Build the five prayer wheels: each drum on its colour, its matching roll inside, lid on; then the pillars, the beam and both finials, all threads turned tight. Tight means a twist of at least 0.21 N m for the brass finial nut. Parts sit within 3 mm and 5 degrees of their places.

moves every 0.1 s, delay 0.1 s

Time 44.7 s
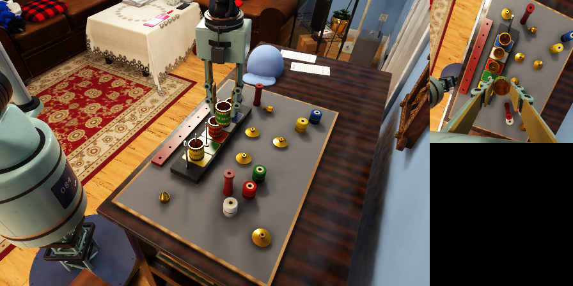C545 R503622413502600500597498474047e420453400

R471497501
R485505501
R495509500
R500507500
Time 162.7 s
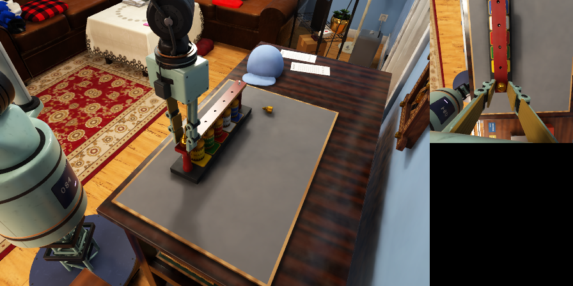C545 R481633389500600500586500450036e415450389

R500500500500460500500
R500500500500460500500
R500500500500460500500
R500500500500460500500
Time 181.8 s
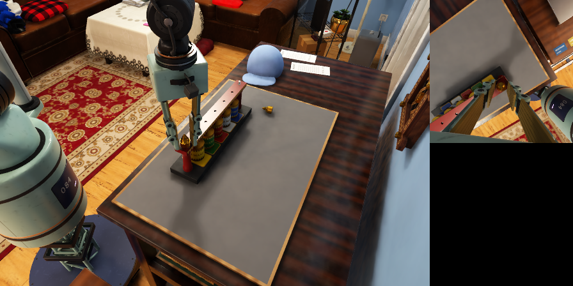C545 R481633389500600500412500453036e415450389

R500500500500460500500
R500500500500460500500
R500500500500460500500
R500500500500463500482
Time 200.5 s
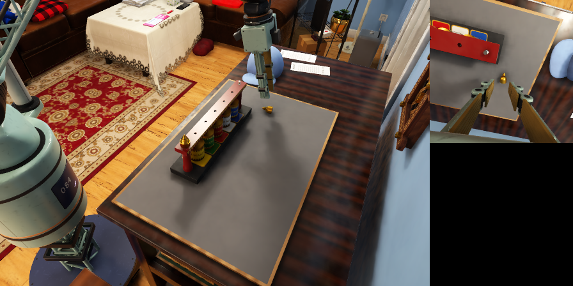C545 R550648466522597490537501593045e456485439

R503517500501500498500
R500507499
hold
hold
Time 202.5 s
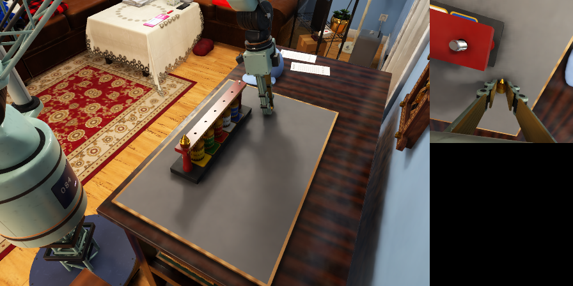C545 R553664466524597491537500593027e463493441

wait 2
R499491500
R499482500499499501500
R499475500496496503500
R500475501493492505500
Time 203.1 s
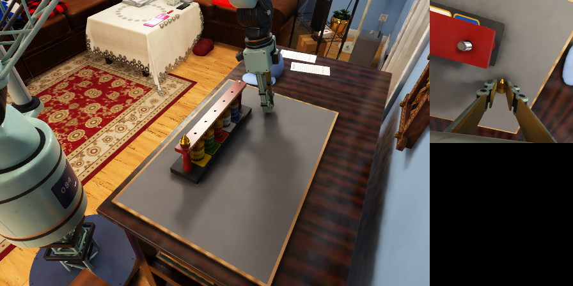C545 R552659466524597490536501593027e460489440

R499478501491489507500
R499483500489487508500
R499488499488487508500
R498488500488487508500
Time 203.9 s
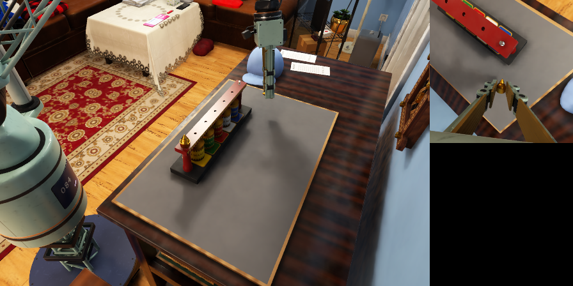C545 R550645466509593465493535593027e461494449

R498490500488487508500
R497490499488487508500
R496490500488487508500
R496490501488487508500
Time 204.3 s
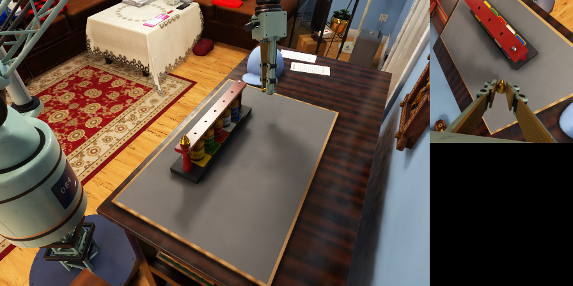C545 R549640466506587452470548583027e461499456

R496491501488487508500
R496492500488487508500
R495491500488487507500
R495491500488487507500
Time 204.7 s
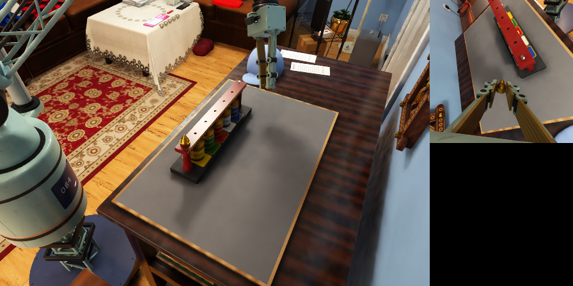C545 R548637466507580441451554568027e460502462

R495492501488487508500
R495493501488487508500
R494493500488487508500
R493492500488487508500
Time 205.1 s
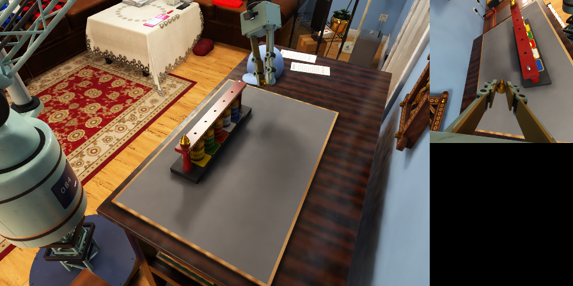C545 R546633466511571430433557547027e458505469

R492493501488487508500
R492493501488488508500
R492494501488487508500
R492495500488487508500
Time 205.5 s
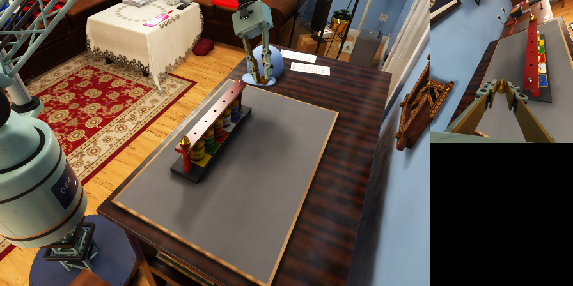C545 R542630466519558421418553519027e455506474

R491495501488487508500
R491495502489488508500
R490496502489488508500
R490497501489487508500
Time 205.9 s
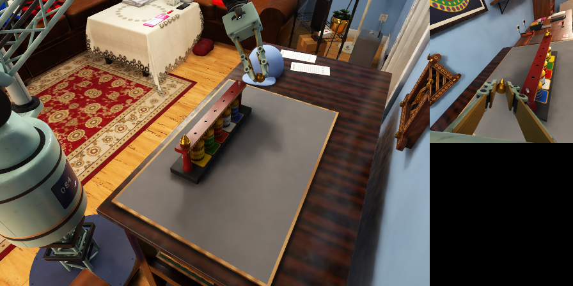C545 R538628467528549417411546497027e451506479

R489497501488487508500
R489497501489488508500
R489497502489488508500
R489497501489488508500
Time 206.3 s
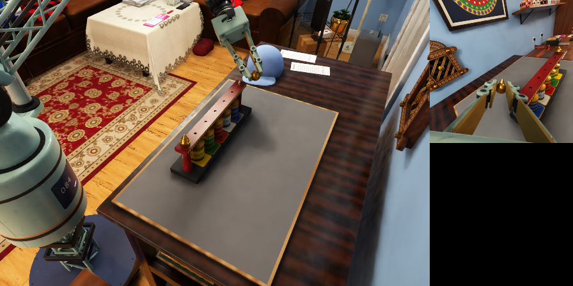C545 R534627467540538417410533472027e445505483

R488498502489487508500
R488498502489488509500
R487498502489488509500
R486499502489488508500
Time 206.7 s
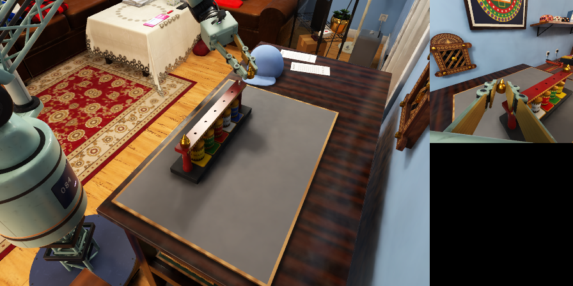C545 R528626468553529421416512448027e440503486

R484501502491491506500
R483503502494494505500
R488507501497498503500
R494509500
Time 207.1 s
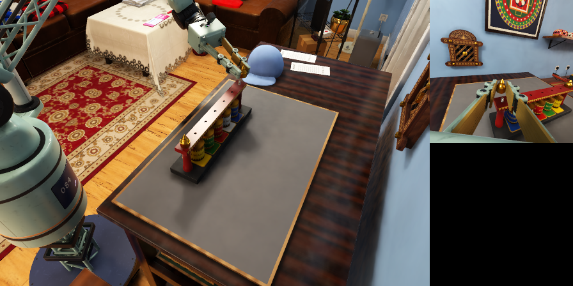C545 R521627468561525425422501438027e435502489

R498508501500501501500
R499505500
R500502500
hold
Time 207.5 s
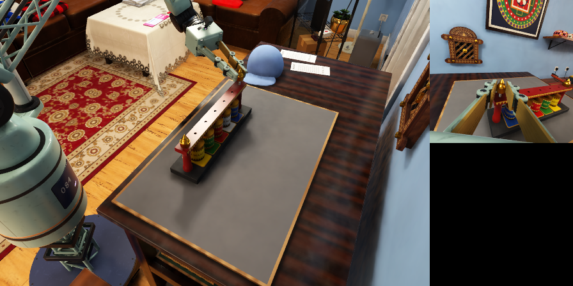C545 R521630468560526424421500438027e436503490

hold
hold
R500502500
R500503500
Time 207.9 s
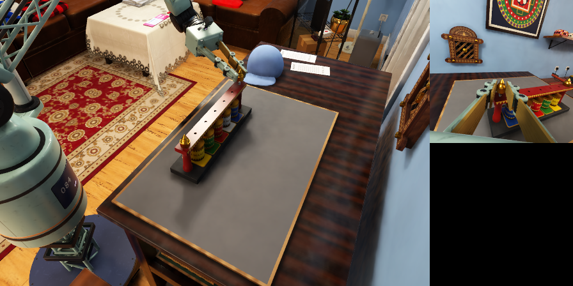C545 R521630468560526424421500438027e436504490

R500504500
R500505499
R500506500
R500505500
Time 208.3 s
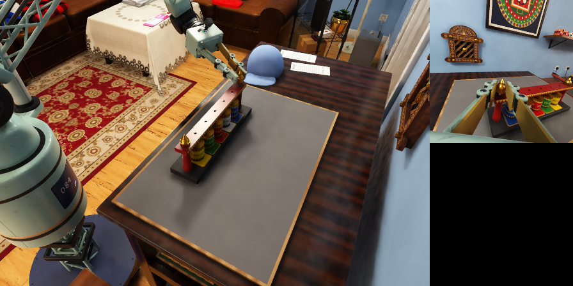C545 R521632468560526424421500438027e437505491

R500504500
R500503500
hold
hold
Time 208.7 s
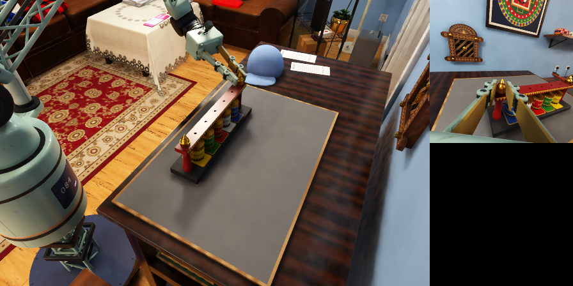C545 R521634468560526424421500438027e437506492

R500500500500499500515
hold
hold
hold
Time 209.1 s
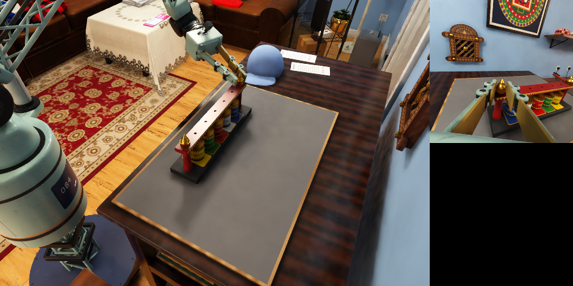C545 R521634468561525425422500437041e437506492

hold
hold
R500500500501500501500
R500499500503500503500
R500498499507500505500
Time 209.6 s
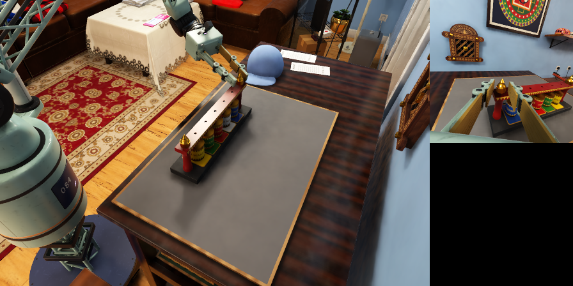C545 R521634468560527425422500438042e437505491

R500497499511500508500
R500497500514499511500
R500497500515498513500
R500497499515497513500
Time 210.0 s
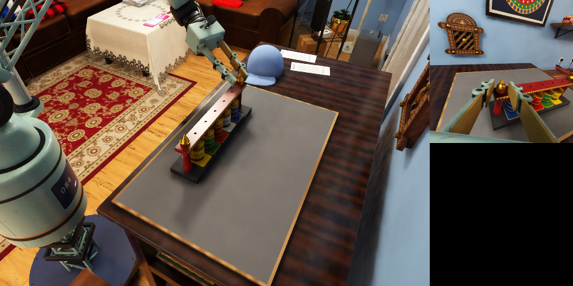C545 R521633468556545431422500437043e433491479

R500498499515496513500
R499498499515495513500
R500499499515495513500
R500499499515494513500
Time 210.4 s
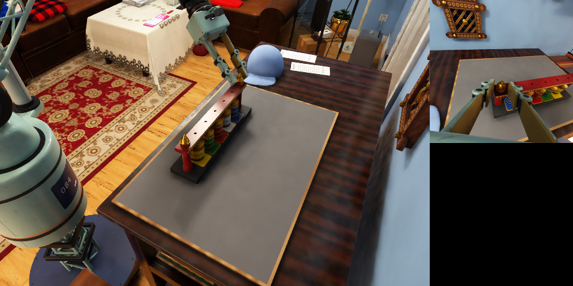C545 R521632468550568446427499432043e430478463

R501499498514494513500
R500499498513493513500
R501500498513492514500
R502500497512492514500
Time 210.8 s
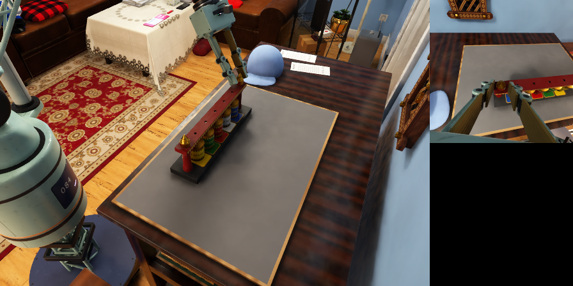C545 R521632467538586466435499424043e428469448

R503500497512492513500
R502502498511492513500
R502501497510491513500
R503502497509490514500
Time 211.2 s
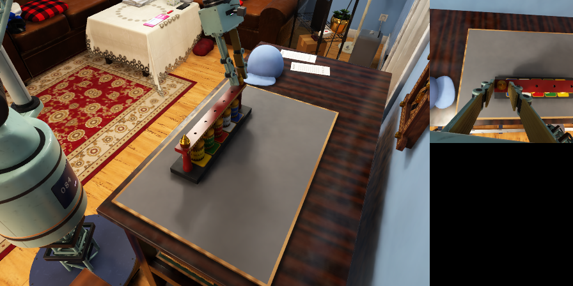C545 R522632466524596484445500416042e431466437

R503502497509490514500
R503503498508490514500
R502502499507491512500
R501502499505493510500
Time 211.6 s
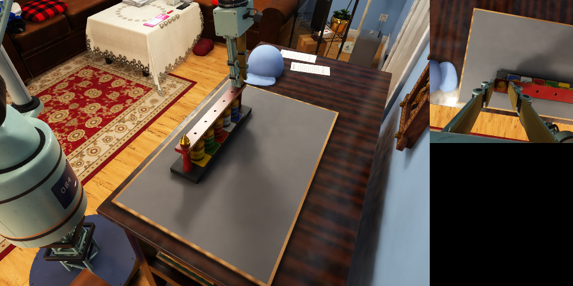C545 R523632466507600497458500409043e439468431

R500502499503495507500
R500501500502497504500
R500501500
hold
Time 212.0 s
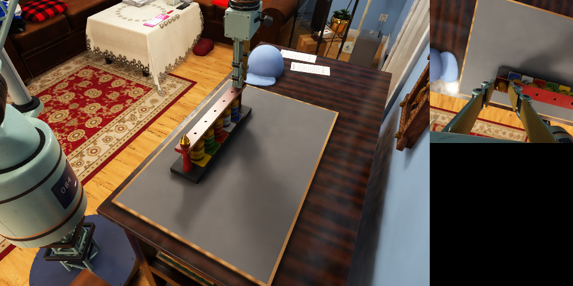C545 R523633465500600500463500407043e442470429

hold
hold
R500500500500500500476
hold
hold
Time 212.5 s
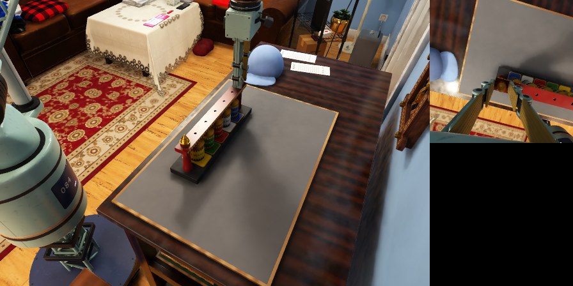C545 R524633465500600500463500407042e442470429

hold
hold
hold
R500500500500506500500
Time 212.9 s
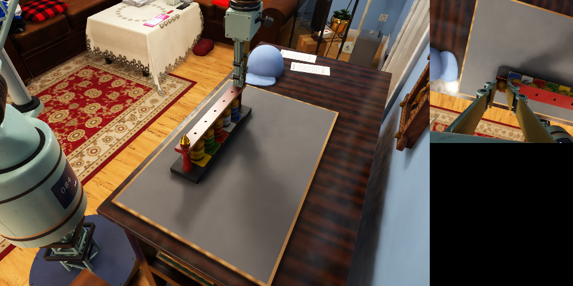C545 R523633465500600500463500407027e442470429

R500500500500521500500
R500500500500534500500
R500500500500540500500
R500500500500540500500
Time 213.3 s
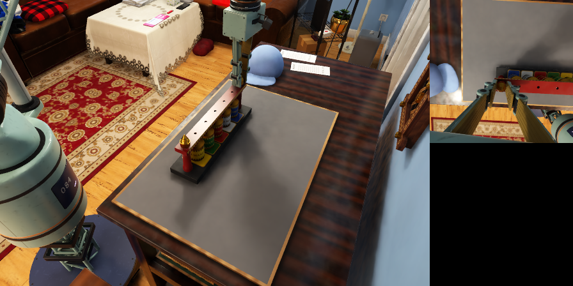C545 R523633465500600500432500426027e442470429

R500500500500541500500
R500500500500541500500
R500500500500541500500
R500500500500541500500
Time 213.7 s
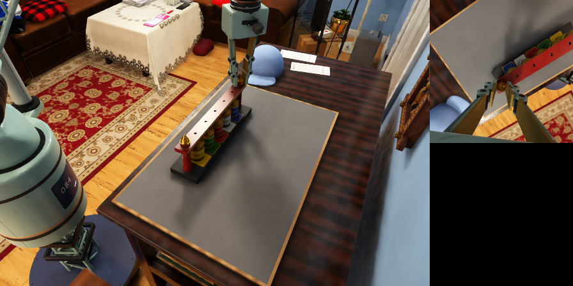C545 R523633465500600500402500479027e442471429

R500500500500541500500
R500500500500541500500
R500500500500541500500
R500500500500541500500
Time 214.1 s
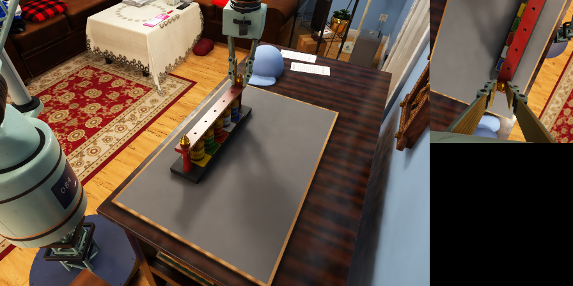C545 R524633465500600500412500547027e443471429

R500500500500541500500
R500500500500541500500
R500500500500541500500
R500500500500541500500
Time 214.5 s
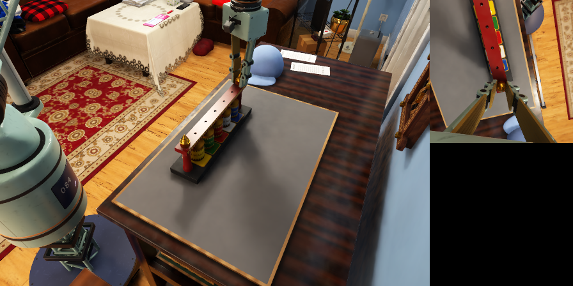C545 R524633465500600500449500586027e443471429

R500500500500541500500
R500500500500541500500
R500499500500541500500
R500499500500541500500
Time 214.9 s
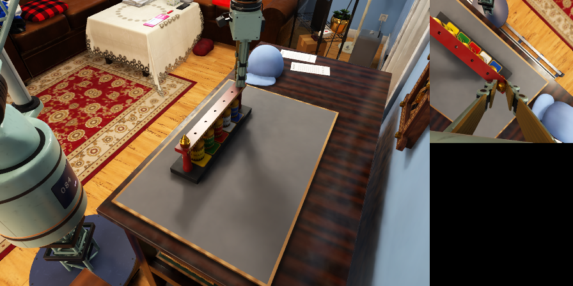C545 R524633465500600500517500599027e443471429

R500499500500540500500
R500499500500540500500
R500499500500541500500
R500499500500541500500
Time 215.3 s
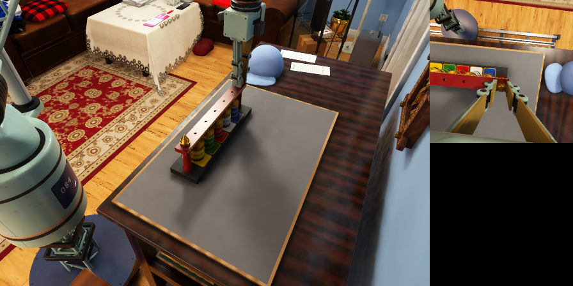C545 R524633465500600500565500576027e443471429

R500499500500541500500
R500499500500541500500
R500499500500541500500
R500499500500541500500
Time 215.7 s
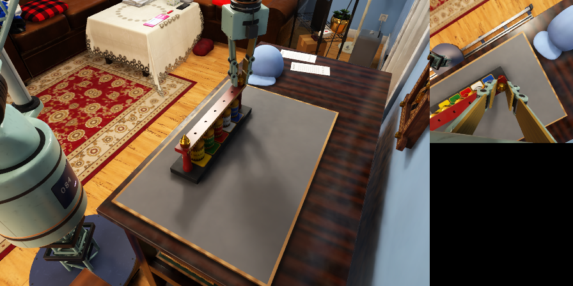C545 R523633465500600500597500524027e442470429

R500499500500541500500
R500499500500541500500
R500499500500541500500
R500499500500541500500
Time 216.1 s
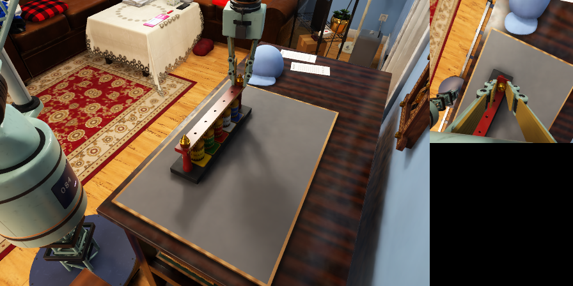C545 R523633465500600500593500463027e442470429

R500499500500541500500
R500499500500532500510
R500499500500515500509
R500499500500495500500
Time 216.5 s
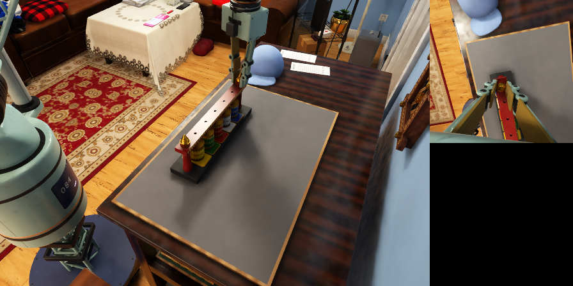C545 R524633465500600500562500421035e442470429

R500500500500475500500
R500500500500463500500
R500500500500460500500
R500500500500459500500
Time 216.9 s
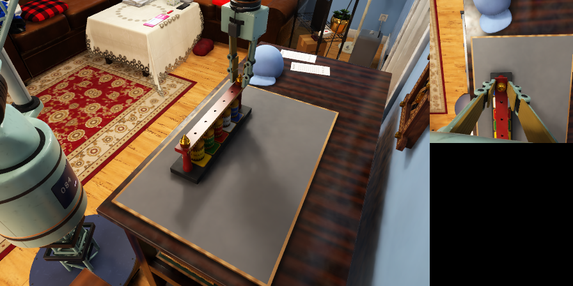C545 R524633465500600500587500451036e442470429

R500500500500459500500
R500500500500460500500
R500500500500460500500
R500501500500460500500
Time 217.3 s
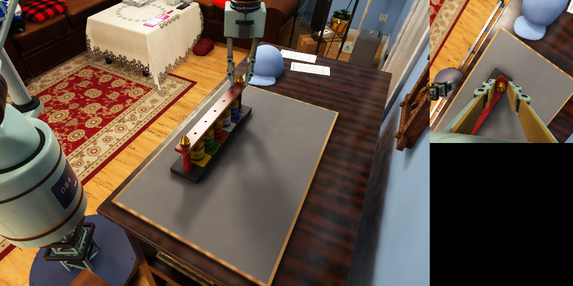C545 R524633465500600501598500518036e442470429

R500500500499460500500
R500500500499459500500
R500500501500459500500
R500500500500460500500
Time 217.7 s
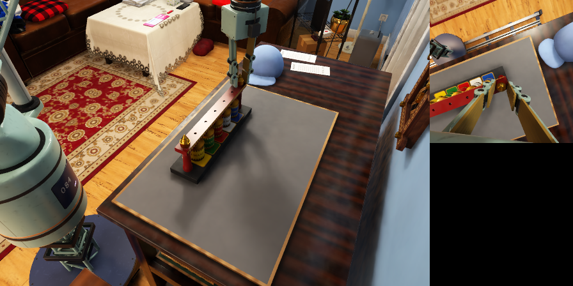C545 R524633465500600500570500571036e442470429

R500500500500460500500
R500500500500460500500
R500500500500460500500
R500500500500460500500
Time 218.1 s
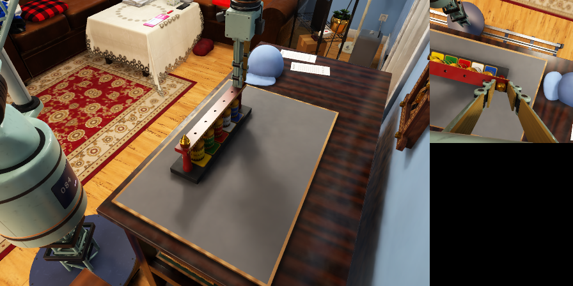C545 R524633465500600500524500597036e442470429

R500500500500460500500
R500500500500460500500
R500500500500460500500
R500500500500460500500
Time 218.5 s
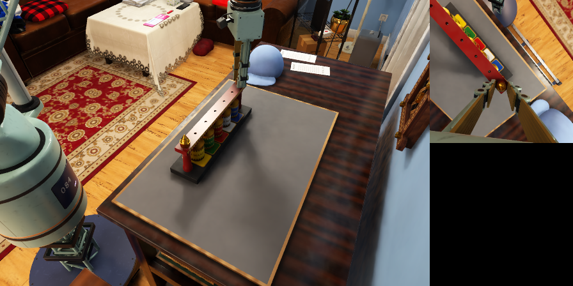C545 R523633465500600500464500593036e442470429

R500500500500460500500
R500500500500459500500
R500500500500460500500
R500500500500460500500
